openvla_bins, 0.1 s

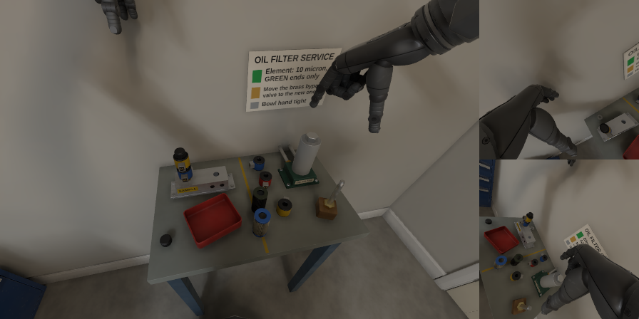R 180 -84 345, 4 67 74, -70 -51 50, 67, tips 15 -11 124, 15 100 125, 6 44 74, -10 40 66, -21 39 59. L -189 -231 315, -2 72 70, 21 69 -69, 96, tips 15 12 123, 21 -106 124, 4 -106 125, -13 -107 122, -28 -104 102. Base. Head -12 38. Camera 1308, 2 -71 -70

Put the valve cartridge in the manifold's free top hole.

121 128 134 130 124 121 161 128 129 128 128 128 128 128 128 128 128 128 128 128 128 128 128 128 128 128 128 128 255 128 128 128 128 128 128 128 128 128 128 128 128 128 128 128 128 128 128 128 128
